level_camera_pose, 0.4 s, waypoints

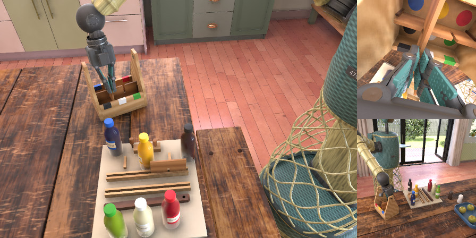R -243 614 766, 12 97 -23, 89 0 46, 4. Camera 741, 0 71 70, 100 0 0
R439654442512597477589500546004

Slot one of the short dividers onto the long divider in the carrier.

R439661442513596475589500546000
